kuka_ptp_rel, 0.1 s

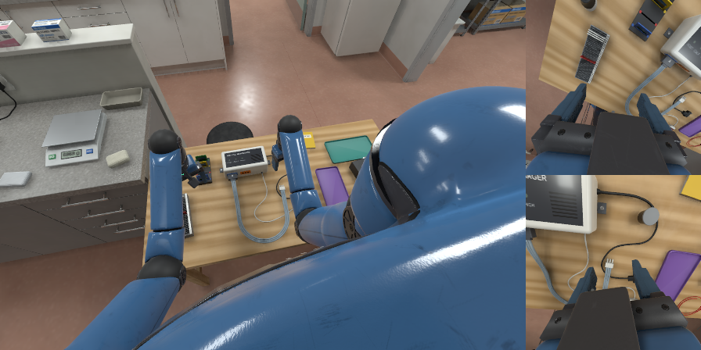R joints 23 12 96 0 -105 -19, 479 -385 134, 4 -1 -100, -7 -100 1, 66. L joints -28 29 86 0 -115 28, 532 -22 220, 0 0 -100, 0 -100 0, 94. Torso joints 830. Camera 88 -37 891, 44 -28 -85, -54 -84 0

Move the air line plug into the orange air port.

R: PTP_REL {A1 -3.02, A2 -0.79, A3 0.98, A4 -0.04, A5 0.63, A6 4.79}
L: PTP_REL {A1 -0.04, A2 0.03, A3 -0.06, A4 -0.02, A5 0.02, A6 0.03}
